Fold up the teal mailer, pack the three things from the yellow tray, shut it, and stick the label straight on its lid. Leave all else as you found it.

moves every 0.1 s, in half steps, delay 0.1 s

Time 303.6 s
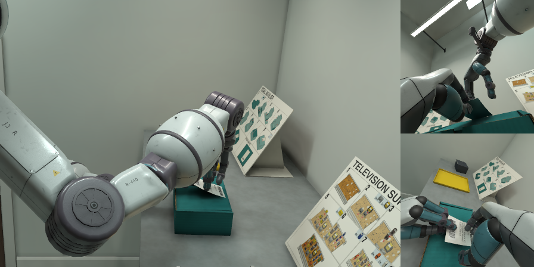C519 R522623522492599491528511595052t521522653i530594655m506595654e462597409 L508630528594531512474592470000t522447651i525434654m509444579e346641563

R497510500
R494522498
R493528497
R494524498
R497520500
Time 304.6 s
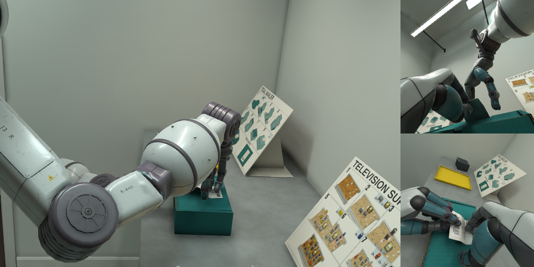C519 R521630521493599491528511595052t521522653i529594655m506595654e459600408 L508630528594531512474592470000t522447651i525434654m509444579e346641563

R500510500i501500500
R498514499
R497514500
R496514499
R496516499
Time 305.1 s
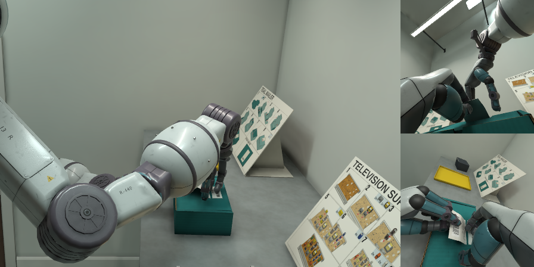C519 R521630522493599492529510595052t521522653i529594654m506594654e459600408 L508630528594531512474592470000t522447651i525434654m509444579e346641563

R497518497
Rm500501501
R497518497
Ri502500501
hold
R496518499m500502502
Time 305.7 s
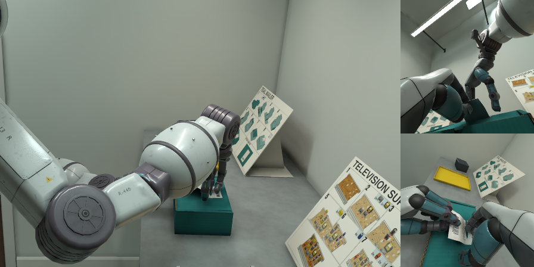C519 R521630522494600493529509595051t521522653i530593655m506593654e459601408 L508630528594531512474592470000t522447651i525434654m509444579e346641563

hold
R496520499 Lt506480492i505528487
Ri501501500 Lt503492497i502512495
Rm500503502 Lt500501500i500499500
L503496500
Ri502502500m499504502 Lt500501500i500499500
L502494501
Rm499505502 L499492502t501502500i500498500
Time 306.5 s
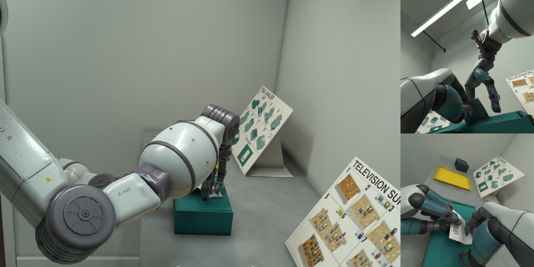C519 R521630522494600493529508595051t521522653i530594654m506593654e459601408 L508629528594531512474592470000t521449652i525431655m509444579e346641563

Ri501502501 L496492499t501507500i499494499m500500502
L493494499t500513501i498489500m500502505
Rm499506502 L490496500t501516500i498488500m500502509
Ri501503501m500506503 L488496498t502514500m500501505
L487498497t502509500m500502505
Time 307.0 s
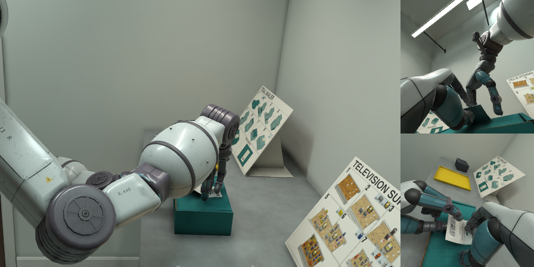C519 R521630522494600493528509595051t521522653i530594655m506593654e459601408 L506628528594531512474592470017t520470653i523419654m509446586e344641563

L485498496t502503500m500501505
Rm499507503 L481500498t501498499
Rm499508503 L478498498t501495499
Ri499503500m499509503 L477498497t501493499m500499502
Rm499510503 L475498495t500492499m500499502
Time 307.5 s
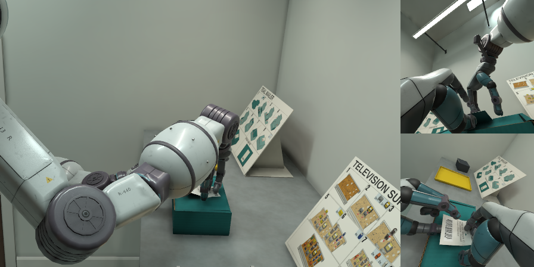C519 R520631522494600493528509596051t521522653i531594655m506592654e459601408 L503627527595530512474592470022t522475654i523418654m509447591e341641563

L480498496t500490499
Rm499511503 Lt499490499
Ri499501500m499509503 Lt499491499
Lt499491498
hold
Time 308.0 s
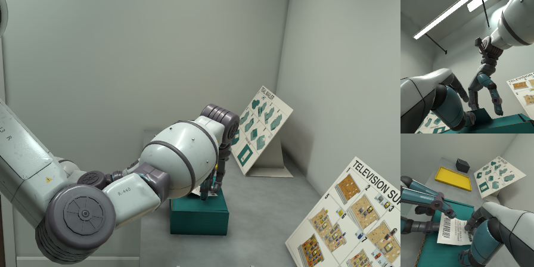C519 R520630522494600493528509596052t521522653i530595655m506593654e459601408 L501627527595530512474592470015t522467653i523418654m509446593e339641563

hold
L497500503t499494499
Rm499510503 L499500504
Ri499500500 L501500506
Ri499499499 L502500507t498497499
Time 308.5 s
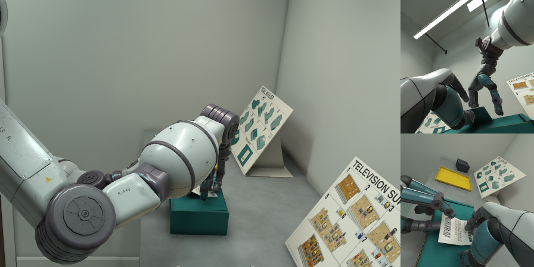C519 R520630522494600493528509596052t521522653i530596655m506594654e459601408 L500627527595530512474592470011t523463653i523418654m509446593e339641564

L501502508
L501502508t497499499
L501502506t498500500
Rm498511503 L501500506
Ri501500501 L502502504t499500500e502498510
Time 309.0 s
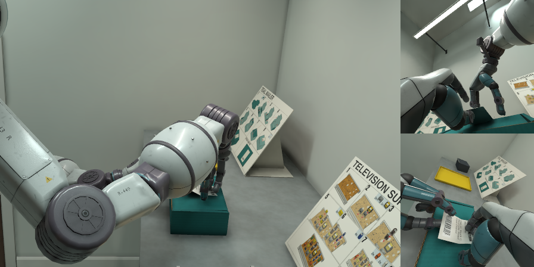C519 R520630522494600493528509596052t521522653i529594654m506594654e459601408 L500627529594531512474592470012t521464653i523418654m509446593e338641564

Lt499500500
hold
Lt500501500
hold
hold
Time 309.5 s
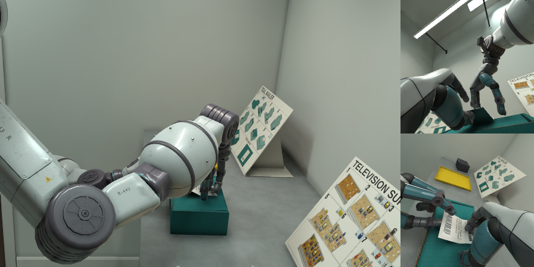C519 R520630522494600493528509596052t521522653i530595655m505594654e459601408 L500627529594531512474592470013t520465653i523418654m509446593e339640565

Ri500499500
Rm499511504 Lt501500500
hold
L504504501
Rm500511504
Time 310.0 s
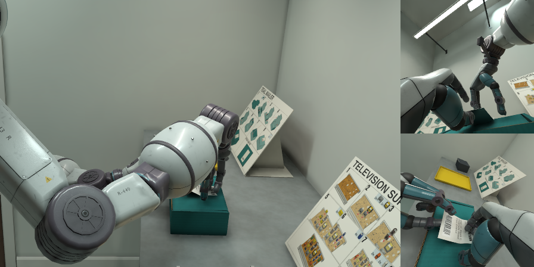C519 R520630522494600493528509596052t521522653i530594655m505594654e459601408 L500627529594531512474592470013t521466653i523418654m509446593e339640565

hold
Ri500501500 Lt501501500
hold
L500502500
Rm499511503 L497502500
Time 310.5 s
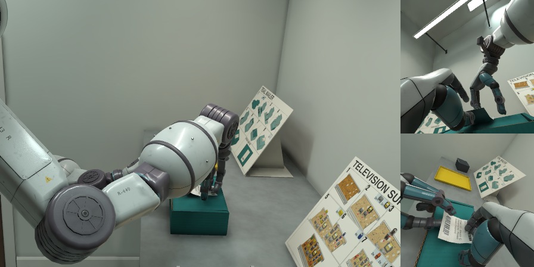C519 R521630522494600493528509596052t521522653i530594655m506594654e459601408 L500627529594531512474592470014t521466653i523418654m509446593e339640566

L496502499t502500500
L493502499t501499500
L492500501t500499500
L489500501
L475488515t499500500
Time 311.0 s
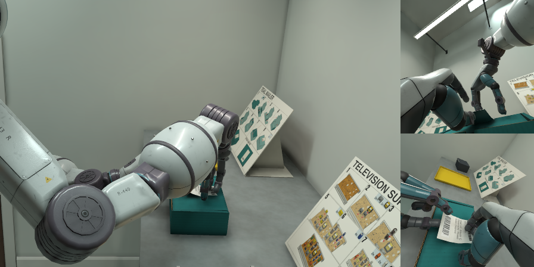C519 R520630522494600493528509596052t521522653i530595655m506595654e459601408 L498627529594531512474592470013t522466653i523418654m509446593e336640566

L455474533
L452466553
L458470564e453478552
L474476574e465476559
L484482580e472474560
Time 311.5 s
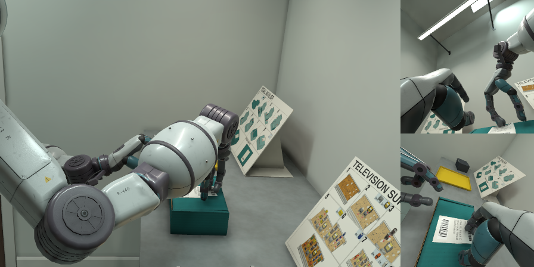C519 R520630522494600493528509596053t521522653i530595655m506595654e459600408 L487619542594531511474592470013t521466653i523418654m509446593e325636576

L490484585e476474558
R501522498 L489482584
Rm499510504 L492490558
hold
L505502504
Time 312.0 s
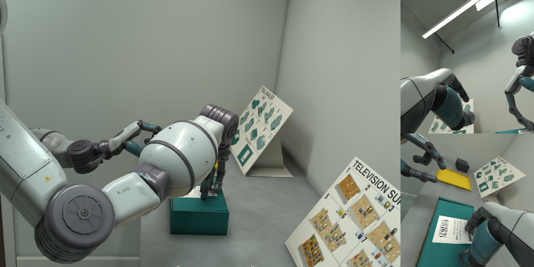C519 R520630522494600493528509596052t521522653i530595655m506594654e458600408 L484616558594531511474592470013t521466653i523418654m509446593e320630588

hold
hold
hold
R501518498
R500508497
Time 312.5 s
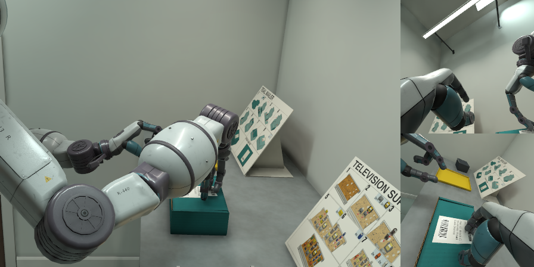C519 R520630522494600493528509596052t521522653i530595655m506594655e458600408 L484616558594531512474592470013t521466653i523418654m509446593e320631587

R500504497
R501510498
R504514501m500508502
R504514501m500508501
R506514499m500508501
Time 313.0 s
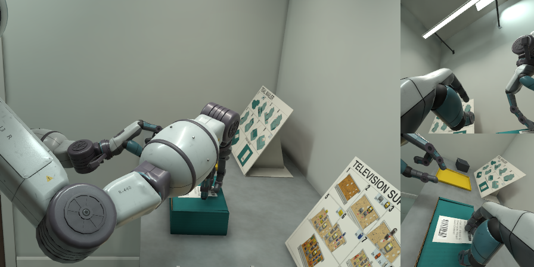C519 R521630521494599492528510595053t521522653i530595655m506596656e459600408 L484616558594531512474592470013t521466653i523418654m509446593e320631587

Rm500508501
R500514500m499507501
R486514499
R474514497m499506501
R467514496
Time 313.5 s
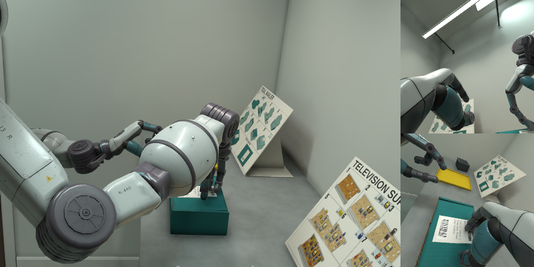C519 R519630521494599492529510595054t521522653i530595655m505599655e458600407 L485616558594531512474592470013t521466653i523418654m509446593e320631587

R464514497m501503501
R464514497m501501501
R465514495m501500501
R465512495m501499501
R465512495m501498501
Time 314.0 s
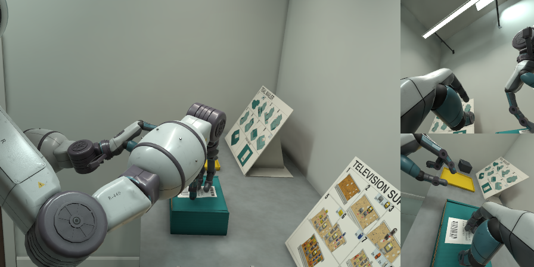C519 R511630521494600492529509595055t521522653i530595655m505599655e455602403 L484616558594531512474592470013t521466653i523418654m509446593e320631587

R465514495m501497501
R467512494
R465512495m501498501
R465512495
R465512495
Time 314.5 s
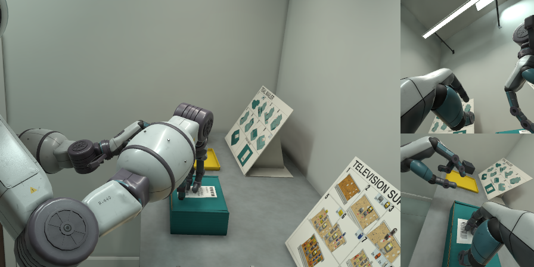C519 R503631520494599492528510595052t521522653i530595655m506594655e452604400 L484616558594531512474592470013t521466653i523418654m509446593e320631587

R467512494m501501501
R465512495
R467512496
R467512496
R470512496m500503501
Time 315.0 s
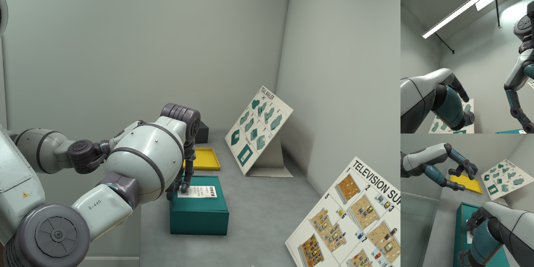C519 R495631519494599492529510595052t521522653i530595655m506593654e449606397 L484616558594531512474592470013t521466653i523418654m509446593e320631587

hold
Rm500504502
hold
hold
R499476489497504503500t500498500i500502500m501506502
R497452472499512502500m501507502
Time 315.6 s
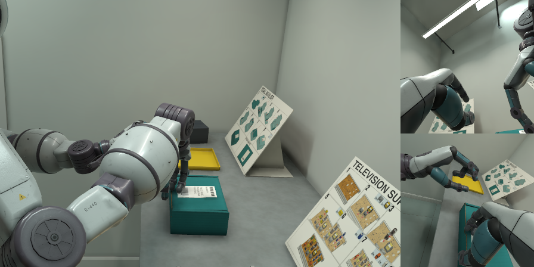C519 R493630518493599491529510595053t521521653i530595655m506595655e448606396 L484616558594531512474592470013t521466653i523418654m509446593e320631587

R496444451501522498500i500501500m500504500 L500498500
R493460432501530498500m499499499
R492468424503536497500m499497499
R492468424504536495500
R494468425502536494500
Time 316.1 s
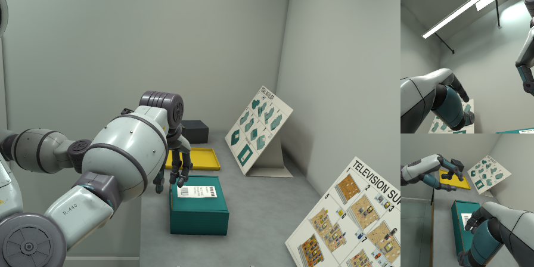C519 R492619502494600496554506584056t521520653i530596655m506597655e442603381 L484616558594531512474592470013t521466653i523418654m509446593e320631587

R495468427501534496500
R495468427501534496500
R494470431501532496500
R495480455501522498500
hold
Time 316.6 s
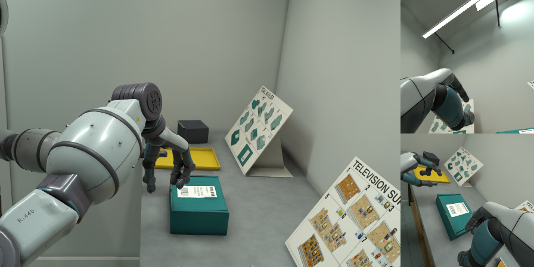C519 R490611485498600500575501566056t521520653i530596655m506596655e433598367 L484616558595531512474592470013t521466653i523418654m509446593e320630587

hold
hold
R502502501498500499500
hold
hold
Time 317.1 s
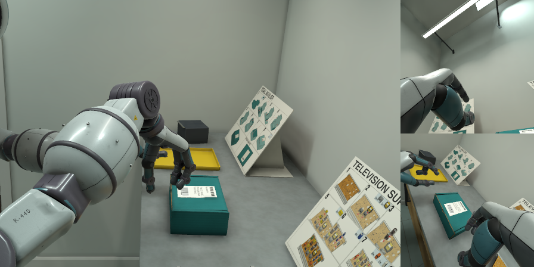C519 R491611485498600499575502566056t521520653i530596655m506596655e433598367 L485616558594531512474592470013t521466653i523418654m509446593e320631587

hold
hold
hold
hold
hold
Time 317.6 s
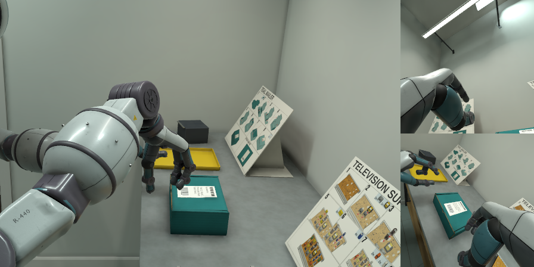C519 R491611485498600499575502566056t521520653i530596655m506596655e433598367 L485616558594531512474592470013t521466653i523418654m509446593e320631587

hold
hold
hold
hold
hold
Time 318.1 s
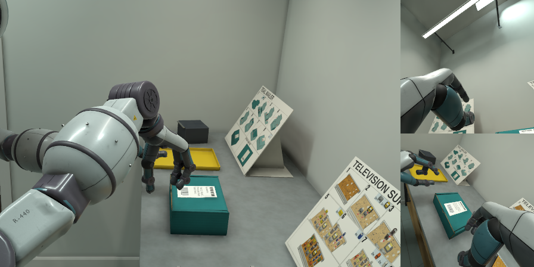C519 R491611485498600499575502566056t521520653i530596655m506596655e433598367 L484616558594531512474592470013t521466653i523418654m509446593e320631587

done
